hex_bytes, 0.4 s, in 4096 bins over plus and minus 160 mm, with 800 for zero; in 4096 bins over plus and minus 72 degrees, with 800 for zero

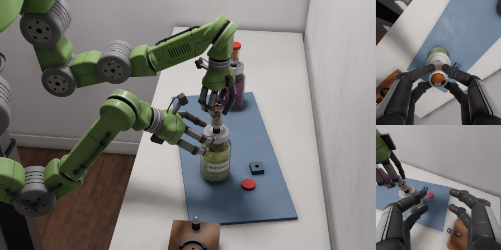R 38 823 1015, 76 57 33, 39 1 -92, 44, tips 18 -30 146, 18 30 146, -18 29 147, -18 -30 147. L 84 877 1203, 0 100 0, 76 0 65, 12, tips 18 14 146, 18 -14 146, -18 -15 146, -18 14 146. Base. Camera 1143, 0 61 79, 100 0 0

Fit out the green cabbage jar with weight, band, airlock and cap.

7FE7FE7F2800800800A6E8008008008008008008008008008008008008047F38EC800800800FFF800800800800800800800800800800800800800800800
